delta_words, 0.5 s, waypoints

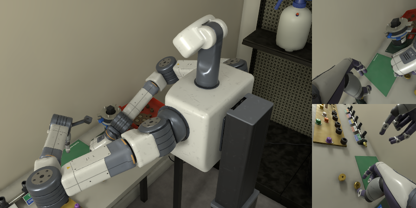R -249 1176 1140, 0 100 0, -100 0 -10, 19, tips 15 23 125, 15 71 125, 6 43 75, -10 40 66, -21 39 60. L -373 1046 1101, 0 100 0, 43 0 -90, 38, tips 15 -20 124, 24 -73 125, 6 -73 125, -10 -40 66, -22 -39 59. Base. Camera 1227, -1 61 80, 100 1 0

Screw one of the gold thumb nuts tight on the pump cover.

R down 35 open 1t500500499i500500500m500500500r500501500l500500500 L right 0 close 1t500500500i500499500m500499500r500500500l500500500
